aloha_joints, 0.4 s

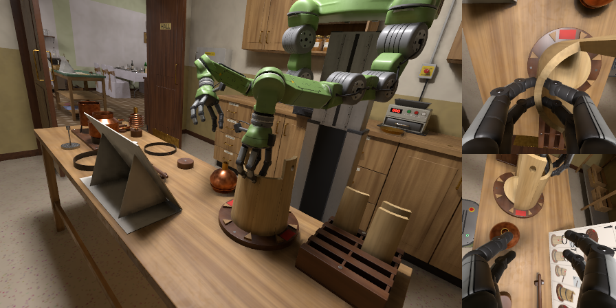R joints 26 -15 74 50 84 -127 23, 542 -250 273, 32 53 -78, 93 -1 38, 83, tips 18 -50 147, 18 50 147, -18 50 147, -18 -50 147. L joints -17 24 48 22 35 -111 52, 624 36 195, 7 0 -100, -100 1 -7, 4, tips 18 10 145, 18 -10 146, -18 -10 146, -18 11 145. Torso joints 779. Base. Camera 1134 391 484, -71 -61 -35, -68 72 11
[-0.298, 0.427, 0.844, 0.385, 0.607, -1.935, 0.915, 0.03, 0.018, 0.010, 0.145, 0.018, -0.010, 0.146, -0.018, -0.010, 0.146, -0.018, 0.011, 0.145, 0.454, -0.255, 1.289, 0.864, 1.464, -2.210, 0.405, 0.66, 0.018, -0.050, 0.147, 0.018, 0.050, 0.147, -0.018, 0.050, 0.147, -0.018, -0.050, 0.147, 0.779, 0.000, 0.000, 0.000]

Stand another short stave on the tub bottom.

[-0.297, 0.432, 0.839, 0.383, 0.606, -1.933, 0.913, 0.06, 0.018, 0.013, 0.145, 0.018, -0.011, 0.146, -0.018, -0.011, 0.146, -0.018, 0.012, 0.146, 0.454, -0.253, 1.287, 0.863, 1.463, -2.209, 0.404, 0.66, 0.018, -0.050, 0.147, 0.018, 0.050, 0.147, -0.018, 0.049, 0.147, -0.018, -0.050, 0.147, 0.779, 0.000, 0.000, 0.000]
